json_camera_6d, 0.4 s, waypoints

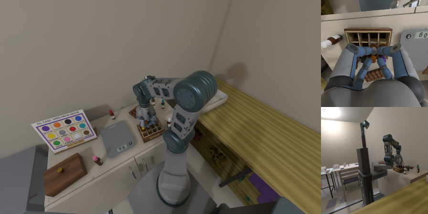R -87 97 729, 0 70 71, -96 -21 21, 28, tips 0 -23 157, 24 0 157, 0 24 157, -24 0 157. Base. Camera 711, 0 -70 -71
{"arm": {"position": [-0.087, 0.097, 0.729], "rotation": [-0.296, 0.680, -0.671, -0.955, -0.212, 0.206], "gripper": 0.028, "thumb": [0.000, -0.023, 0.157], "index": [0.024, 0.000, 0.157], "middle": [0.000, 0.024, 0.157], "ring": [-0.024, 0.000, 0.157]}, "base": [0.000, 0.000, 0.000]}

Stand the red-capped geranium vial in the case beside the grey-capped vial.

{"arm": {"position": [-0.229, 0.042, 0.767], "rotation": [-0.296, 0.679, -0.672, -0.955, -0.210, 0.208], "gripper": 0.032, "thumb": [0.000, -0.025, 0.157], "index": [0.025, 0.000, 0.157], "middle": [0.000, 0.025, 0.157], "ring": [-0.025, 0.000, 0.157]}, "base": [0.000, 0.000, 0.000]}
